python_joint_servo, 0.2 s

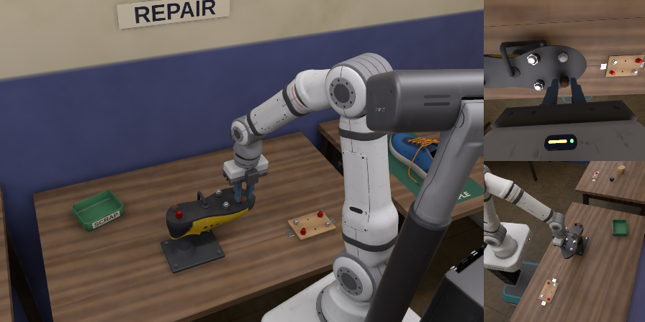R joints -4 13 126 0 41 -167, 460 31 195, 1 0 -100, -15 -99 0, 24. Torso joints 497. Base. Camera -260 609 1057, 61 -48 -63, -58 -81 6
arm.servo_j([-0.076, 0.221, 2.192, 0.003, 0.723, -2.922])
arm.gripper.move(0.024)
torso.move(0.497)
base.move(0.000, 0.000, 0.000)

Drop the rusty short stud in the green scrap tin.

arm.servo_j([-0.078, 0.217, 2.193, 0.001, 0.725, -2.692])
arm.gripper.move(0.030)
